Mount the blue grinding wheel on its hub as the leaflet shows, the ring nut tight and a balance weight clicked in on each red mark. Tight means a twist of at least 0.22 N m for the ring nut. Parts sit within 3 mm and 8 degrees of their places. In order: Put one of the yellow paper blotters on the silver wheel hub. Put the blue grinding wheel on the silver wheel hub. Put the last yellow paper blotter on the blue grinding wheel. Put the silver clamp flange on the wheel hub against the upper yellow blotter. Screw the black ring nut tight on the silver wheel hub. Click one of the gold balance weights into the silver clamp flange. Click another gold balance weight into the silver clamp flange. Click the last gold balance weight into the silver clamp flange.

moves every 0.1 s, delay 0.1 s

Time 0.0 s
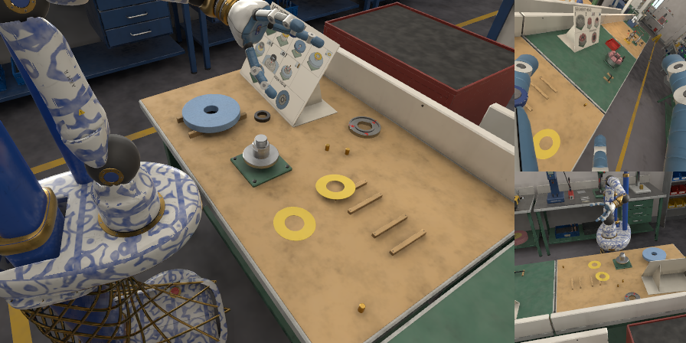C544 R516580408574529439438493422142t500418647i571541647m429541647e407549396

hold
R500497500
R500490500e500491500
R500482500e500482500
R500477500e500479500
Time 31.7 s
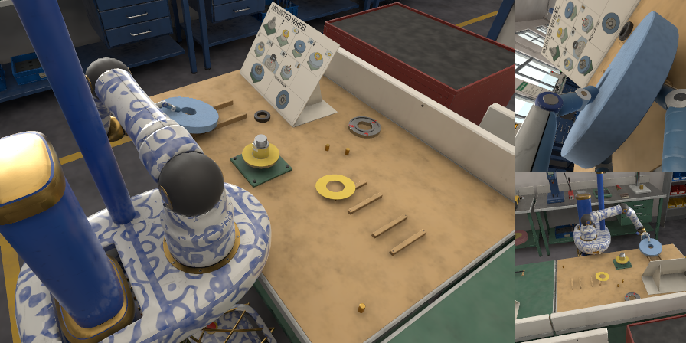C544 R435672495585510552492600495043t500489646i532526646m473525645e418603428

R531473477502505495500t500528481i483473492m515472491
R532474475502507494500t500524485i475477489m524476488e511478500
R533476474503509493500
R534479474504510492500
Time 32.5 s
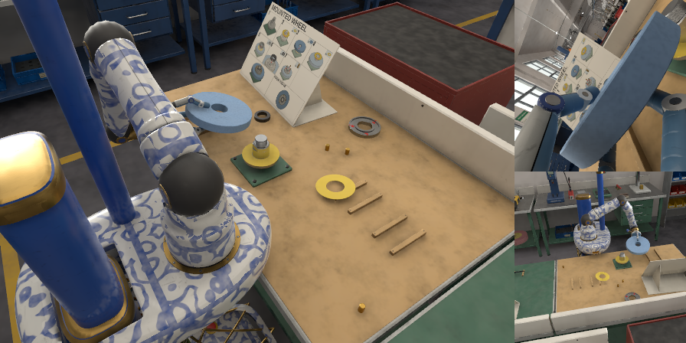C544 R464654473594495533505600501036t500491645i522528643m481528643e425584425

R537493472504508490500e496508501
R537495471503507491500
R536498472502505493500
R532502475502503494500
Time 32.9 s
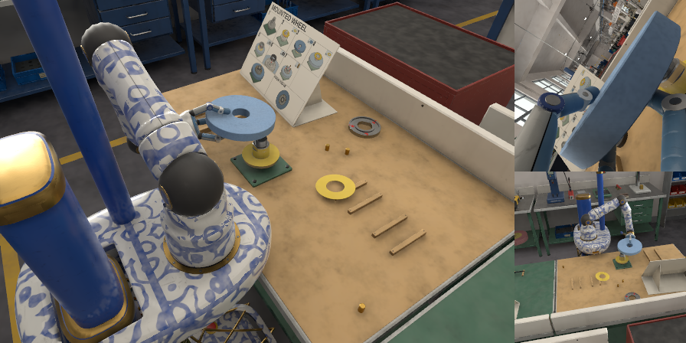C544 R480652461596482523518598504035t500491645i522528643m481528643e424585425

R527505479502502495500
R517507486
R508508492
R503504497500501498500
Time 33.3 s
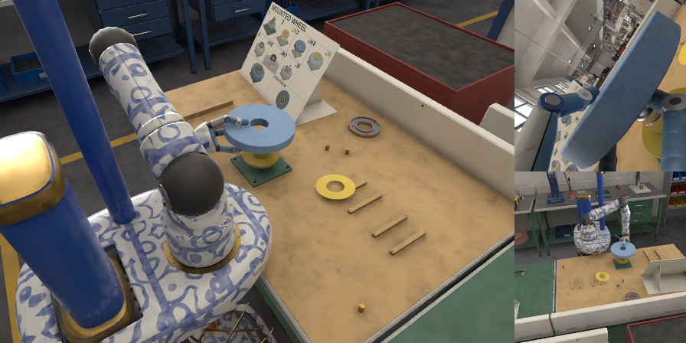C544 R491655452595477520522597505035t500491645i522528643m482528643e426588428

hold
hold
hold
R500500499501500497500
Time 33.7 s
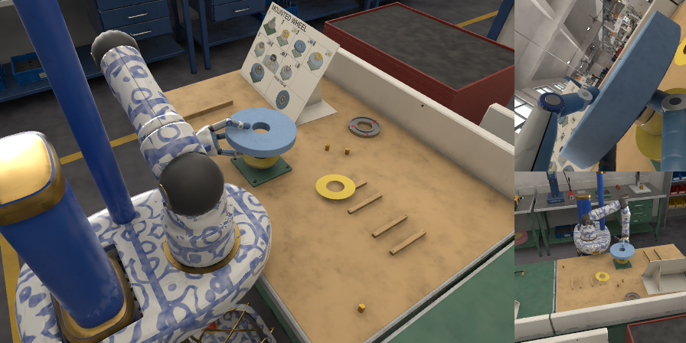C544 R492656451596478519522597504035t500491645i522528643m482528643e426590429

R500502499501500495500
R500505499501500494500
R501507499501500494500
R501509499
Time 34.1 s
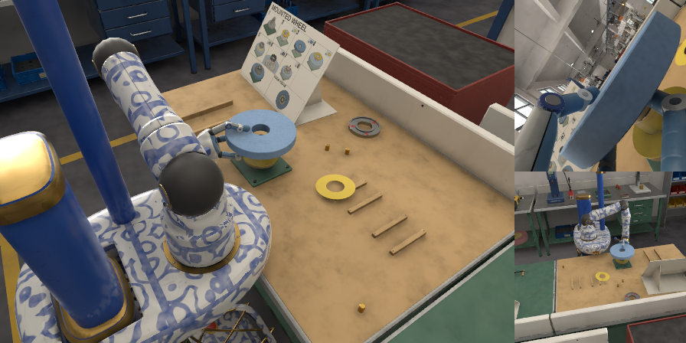C544 R492659451595473519526596505035t500491645i522528643m482528643e425594430

R501509499501500497500
R500509499
R500507499
R501505499
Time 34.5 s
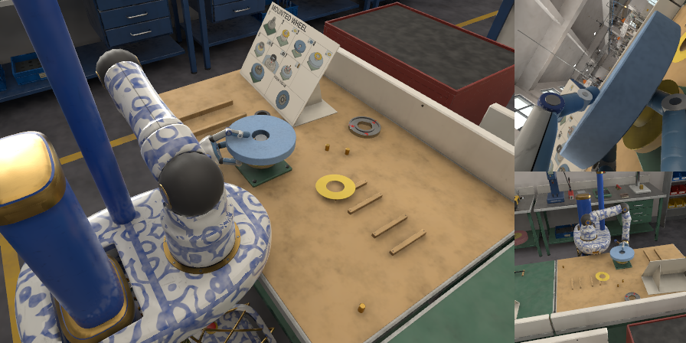C544 R492664451594471518528596506035t500491645i522528643m482528643e424601431

R501504499
R501503500
R500504500
R500505499
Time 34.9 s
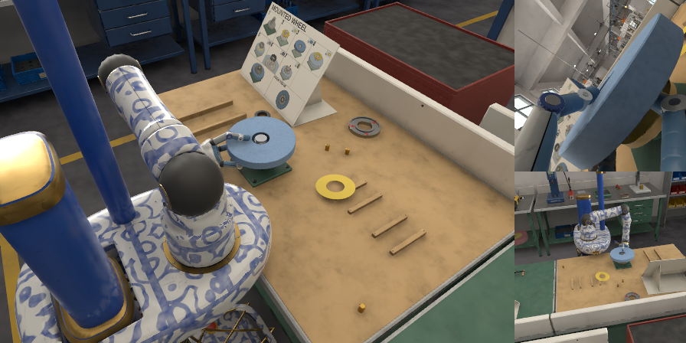C544 R492667451594471518528596506033t500491645i520528643m483526643e424604432

R500504499499500500500t500524484i488476492m514476490
hold
hold
R499501499500500499500t500520487i488479493m511479492
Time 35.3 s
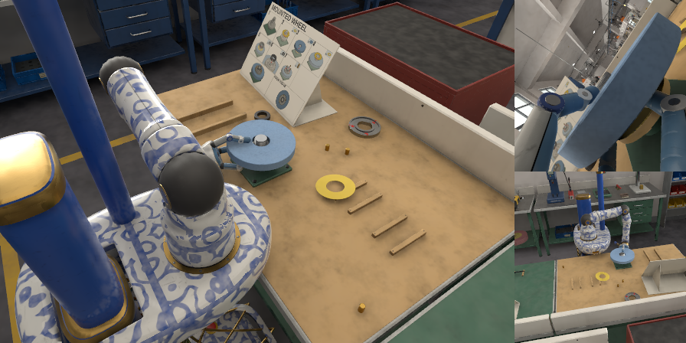C544 R492669451594472519527596505033t500490646i520527643m484527643e424606432

Rt500513493i493482497m507481496
R499500498501500499500t500484505i511494506m488493506
Rt500455507i535508507m463508508
Rt500439501i548515503m449516504
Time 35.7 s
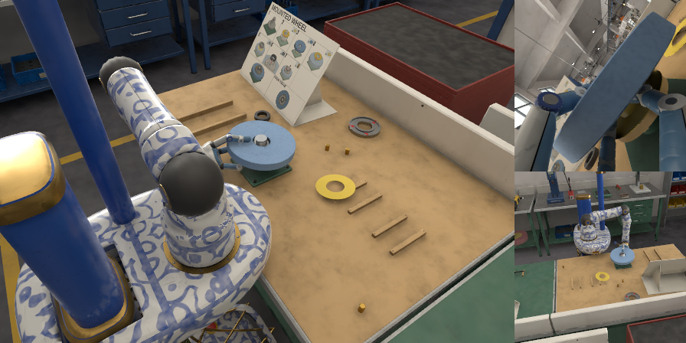C544 R492669451594473519527596506038t500482649i522525646m482525645e424606432

Ri534513500m459512501
Rt500472495i519507497m475509496
Rt500486496i514503496m484503496
R501498500i513501496m487499496
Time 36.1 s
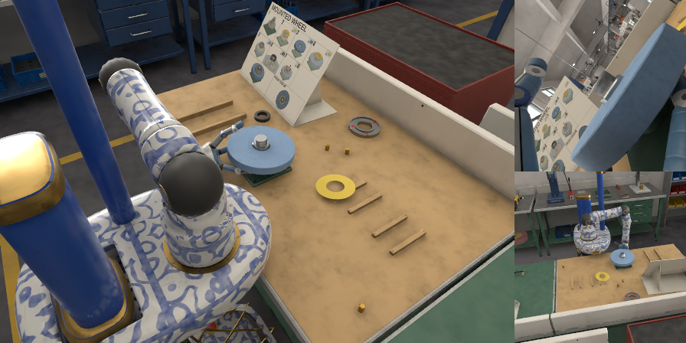C544 R491670451594472519527596506138t500424649i563544648m436547648e423607432

Rt500494498i511499497m490497497
Ri508494499m493494499
R500498499499500502500t500507499i503491501m498491501
R498501499498500509500t500513500i499491503m501491503
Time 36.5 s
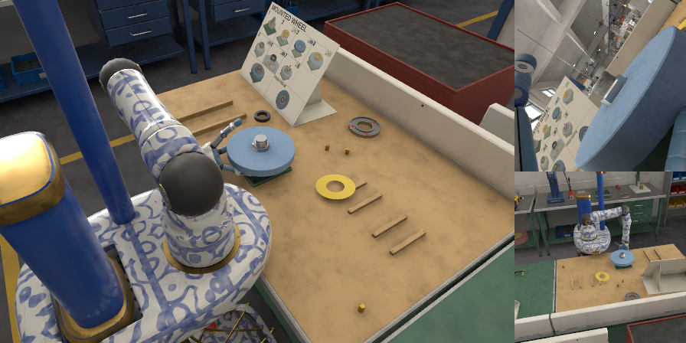C544 R492670451594472519527596506142t500417647i573549644m427549644e424607432

R495503499497500515500i498492503m502493503
R489503497496500516500t500508500i497494502
R481502495496500515500t500498501i491493504m509493504
R467500493497500513500t500499502i489492504m511491504
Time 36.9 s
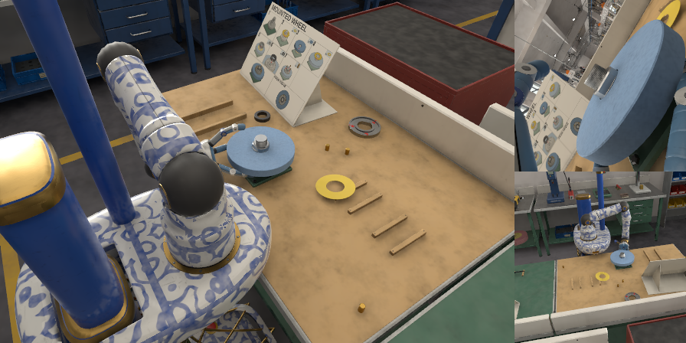C544 R489672450598492520508600501141t500431647i571543646m428543646e425597431

R457495491498500512500t500500502i489492504m512492504
R461484491497501514500t500504501i491493502m509494502
R472475494496501516500t500505501i493495502m507495502
R487474497496500517500t500505500i493496501m507496501
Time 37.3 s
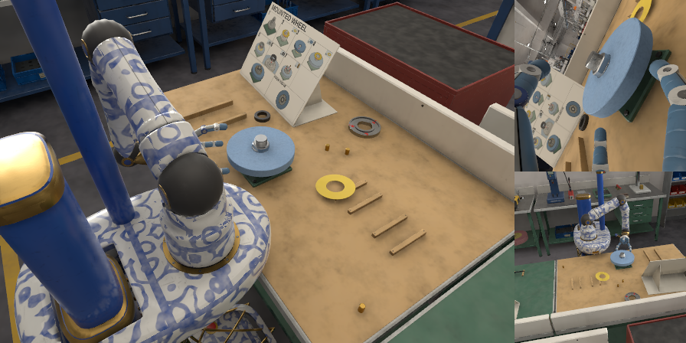C544 R472668447597514520487599497121t500431649i559534650m441534650e425583425

R501474500496501517500t500495497i507504496m492504496
R516471502497501520500t500498498i504502496m495503496
R531470502498501523500t500500499i505503498m495503498
R546471502500502523500t500517501i484491502m516491502
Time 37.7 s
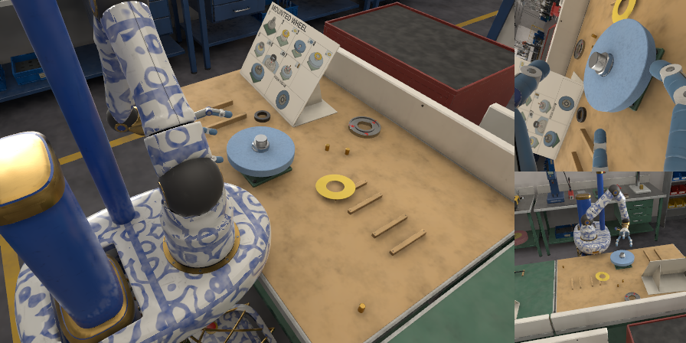C544 R474656447588543519458590493123t500430647i560535648m439535648e440559414

R556474502503505523500t500502500i500500499m499500499
R558482500507509526500t500498499i501500498m498501498
R557490497510514529500i506503497m495503497
R557500492513519528500t500506500i491495500m508495500
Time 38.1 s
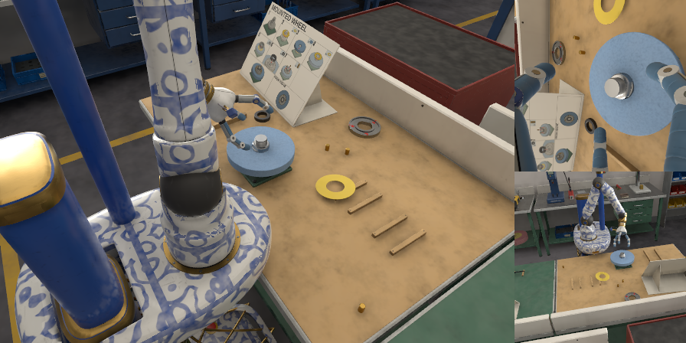C544 R498648446567572515427568505117t500435647i557533647m441534648e464539392

R556510488515523527500t500499499i500500499m501500499
R554518483515527525500i502501500
R553523481515529521500
R552528479514530518500t500498500
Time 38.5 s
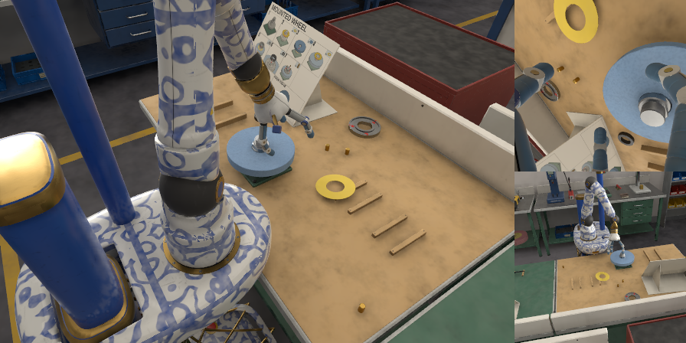C544 R522654440540591514417529547115t500434646i557532647m443533647e475536382

R550530477513531516500
R548532476512530514500
R541530478510527511500
R529523483507521508500
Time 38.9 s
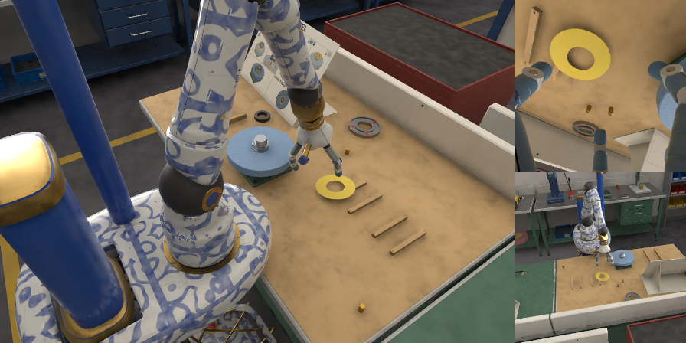C544 R544668430526595517445500583118t500433646i558533647m442534646e492540387

R517515489504513505500
R508507495
R502502499501501500500
hold
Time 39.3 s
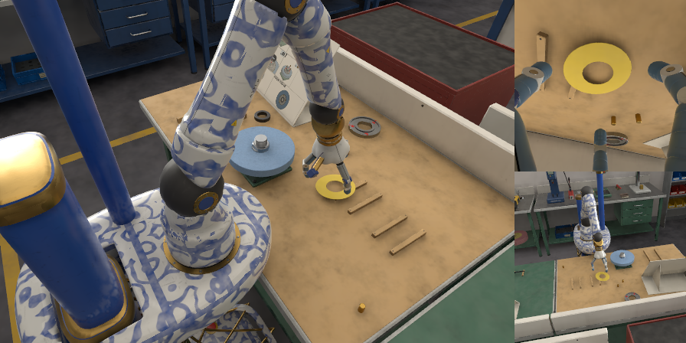C544 R551674426523596518460492591118t500433646i558533647m442534646e504545386

hold
R502504503495500502500
R506510505489501505500
R509518508483502508500
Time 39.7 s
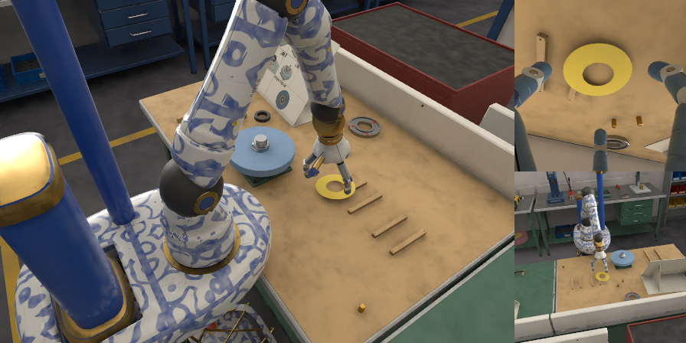C544 R551675426521597514460496592118t500433646i558533647m442534646e505545387

R511523509480502510500e518531541
R509521508484501507500e514529534
R506516505492501503500
R503512501
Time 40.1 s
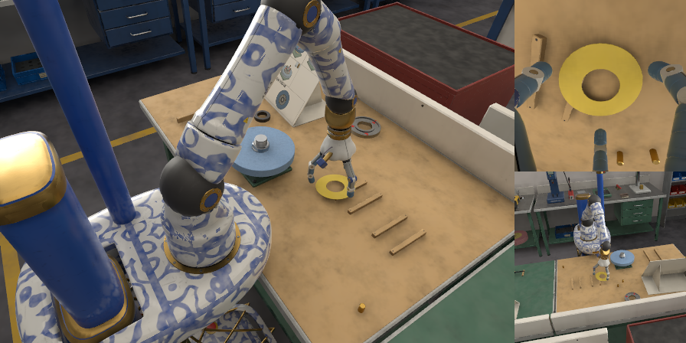C544 R555684429509599489462513591118t500433646i558533647m442534646e512557402

R501509500499500500500
R500505501
hold
hold
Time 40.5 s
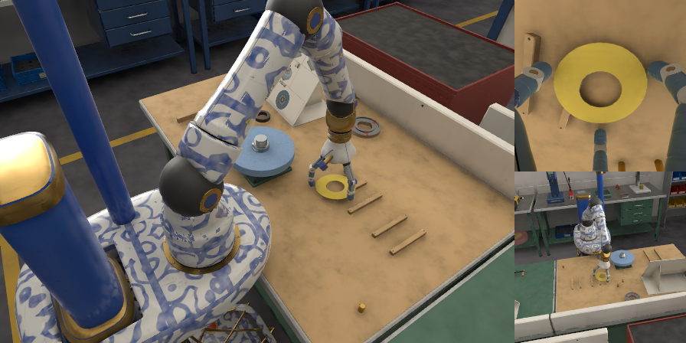C544 R556687429508599488462514591118t500433646i558533647m442534646e514560405

Rt500505500i498500500m503498500
Rt500510500i493497500m508495500
Rt500513500i490495500m511494500
Rt500509500i490495500m511494500
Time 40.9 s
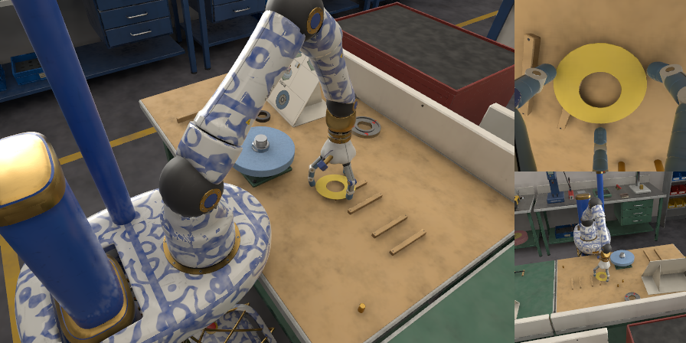C544 R556687429508599488462514591108t500440647i556532647m447531646e514560405

Ri501500500m511494500
Rt500504500m499500500
R500501499t500504500
Rt500507500
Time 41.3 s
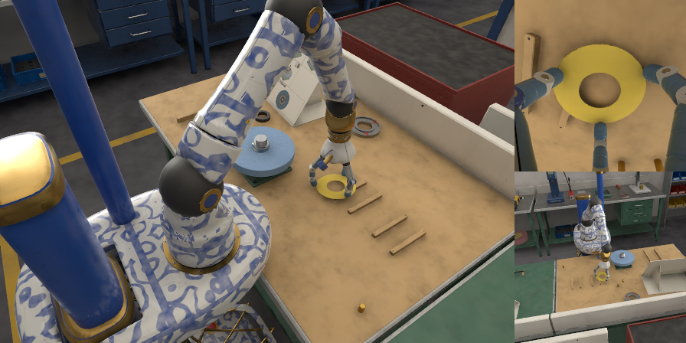C544 R556687429509599488462514591096t500446646i554531647m455527646e514560405

Rt500508500
R500501500500500500500t500511497
Rt500501500i495498500m505496500
Rt500504500i489494501m513492500
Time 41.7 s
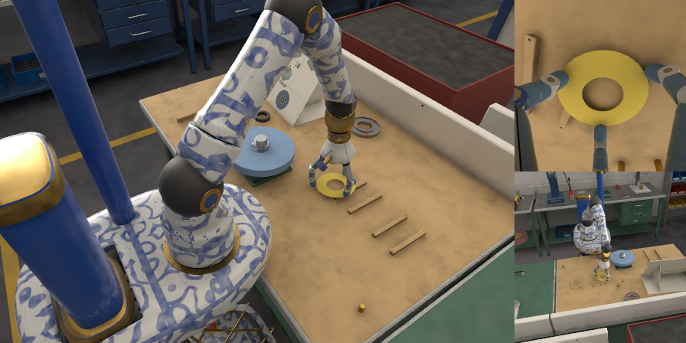C544 R556687429509599488462514591095t500454645i555531647m450529646e514560405

Rt500507500i483491500m519489499
Rt500510499i486492500
Rt500513498m519489498
Rt500514498m519488498
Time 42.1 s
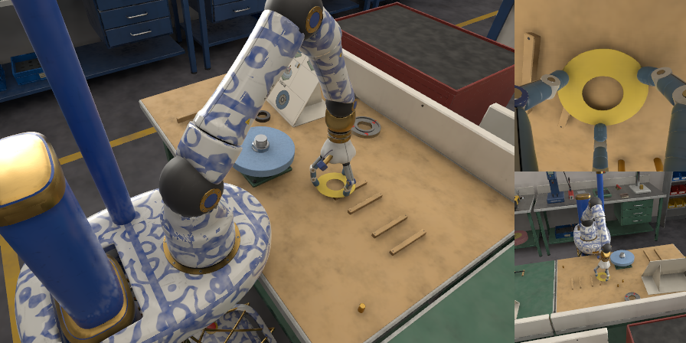C544 R556687430509599489462514592089t500452646i548527647m453528646e514560405

Ri491495500m519487498
R500501499
R500498499
R499493499t500513498i491494500m518485498
R497485501
R494478503500499500500t500512498m516484497
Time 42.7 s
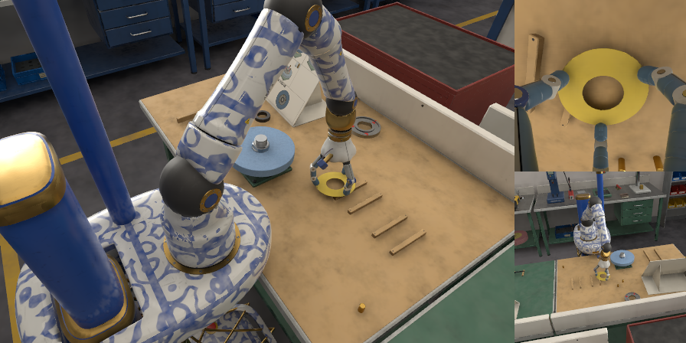C544 R555685429509599488462514591089t500452647i549527647m453528647e513559404

R483468507500496501500
R473459511501494502500
R466454513501490503500
R462454514501486504500m516484497
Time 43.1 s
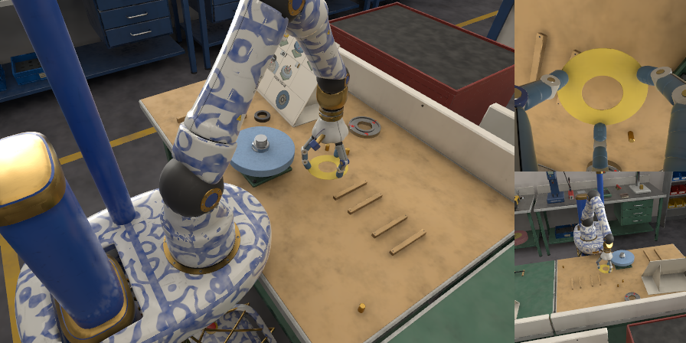C544 R546669433508599490455512589089t500451646i548526647m453527647e505551398

R458458517502483505500
R453464519502480506500i493495499m516483497
R449478520503478506500
R446493522503479505500
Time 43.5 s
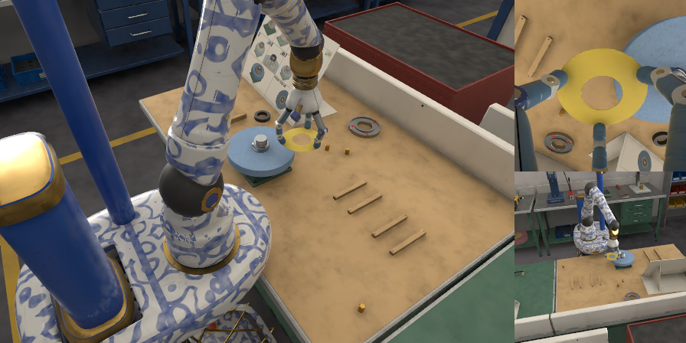C544 R527652441504600495432506573089t500451646i548526647m452526647e493541389

R447508521502484504500
R453518519501490503500i494495500
R468520513
R483517506501499501500
